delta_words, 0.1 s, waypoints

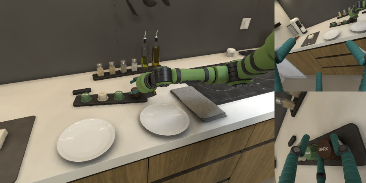R -22 390 685, -49 58 65, 86 41 30, 49. L 112 154 -105, -56 9 83, 83 -5 56, 102. Camera 448, -1 51 86, 100 2 0

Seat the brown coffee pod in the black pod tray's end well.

R down 14 tipaway 0 close 10 L right 0
